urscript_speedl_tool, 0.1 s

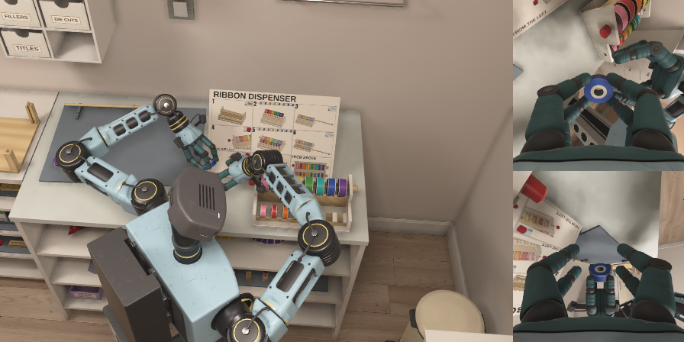R -62 1383 1124, -54 74 40, -59 0 -81, 50, tips 19 -33 131, 19 33 131, -19 35 131, -19 -35 131. L -117 1373 1160, 58 69 -43, 57 -72 -40, 19, tips 19 18 130, 19 -17 130, -19 -18 131, -19 18 131. Base. Camera 1544, 2 77 64, 100 -2 0

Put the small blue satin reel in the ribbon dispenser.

speedl(in_tool([0.000, 0.000, 0.000, 0.00, 0.00, 0.00]), a=5) # right
rq_move(140) # right
set_thumb([0.000, 0.000, 0.000]) # right
set_index([0.000, 0.000, 0.000]) # right
set_middle([0.000, 0.000, 0.000]) # right
set_ring([0.000, 0.000, 0.000]) # right
speedl(in_tool([0.003, 0.045, 0.050, -0.05, 0.01, 0.00]), a=5) # left
rq_move(246) # left
set_thumb([0.000, 0.000, 0.000]) # left
set_index([0.000, 0.000, 0.000]) # left
set_middle([0.000, 0.000, 0.000]) # left
set_ring([0.000, 0.000, 0.000]) # left
set_base([0.000, 0.000, 0.00])
